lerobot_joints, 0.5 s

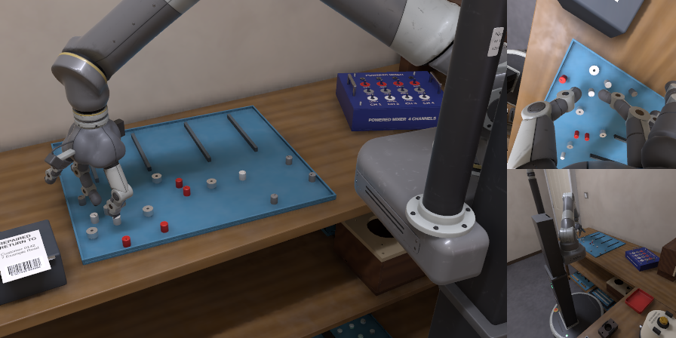R joints -60 52 0 79 -15 56 14, 391 571 879, 2 2 -100, 85 53 3, 29, tips 0 -30 176, 30 123 158, 0 22 177, -30 121 160. Torso joints 787. Base. Camera -567 599 1549, 79 -28 -55, -33 -94 0
{"j1.pos": -60.3, "j2.pos": 51.6, "j3.pos": -0.3, "j4.pos": 79.1, "j5.pos": -15.3, "j6.pos": 55.6, "j7.pos": 13.6, "grip.pos": 19, "thumb_x.pos": 0.0, "thumb_y.pos": -30.1, "thumb_z.pos": 175.7, "index_x.pos": 30.3, "index_y.pos": 123.0, "index_z.pos": 157.7, "middle_x.pos": 0.0, "middle_y.pos": 22.4, "middle_z.pos": 176.9, "ring_x.pos": -30.3, "ring_y.pos": 120.9, "ring_z.pos": 160.5, "t1.pos": 786.7, "forward.pos": 0.0, "left.pos": 0.0, "turn_left.pos": 0.0}

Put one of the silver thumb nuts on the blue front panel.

{"j1.pos": -63.2, "j2.pos": 55.3, "j3.pos": -1.0, "j4.pos": 74.4, "j5.pos": -15.3, "j6.pos": 55.7, "j7.pos": 17.5, "grip.pos": 20, "thumb_x.pos": 0.0, "thumb_y.pos": -27.8, "thumb_z.pos": 175.7, "index_x.pos": 30.3, "index_y.pos": 124.4, "index_z.pos": 157.3, "middle_x.pos": 0.0, "middle_y.pos": 25.9, "middle_z.pos": 177.8, "ring_x.pos": -30.3, "ring_y.pos": 124.9, "ring_z.pos": 156.4, "t1.pos": 786.8, "forward.pos": 0.0, "left.pos": 0.0, "turn_left.pos": 0.0}
